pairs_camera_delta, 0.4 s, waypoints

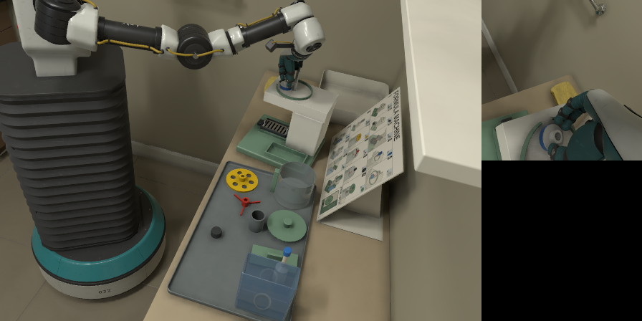R 149 -260 1260, 0 73 68, -21 -67 71, 27, tips 15 26 125, 23 69 125, 6 67 125, -10 41 61, -21 40 55. Base. Camera 1633, 11 -74 -67

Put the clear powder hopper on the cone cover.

position x=+4 y=-25 z=-27 rotation rx=+0.3 ry=+0.9 rz=+0.6 grip=+25 thumb thumb_x=+0 thumb_y=-18 thumb_z=+0 index index_x=+0 index_y=+15 index_z=+0 middle middle_x=+0 middle_y=+17 middle_z=+0 ring ring_x=+0 ring_y=+0 ring_z=+3 little little_x=+0 little_y=-1 little_z=+4 | base forward=+0 left=+0 turn_left=+0.0
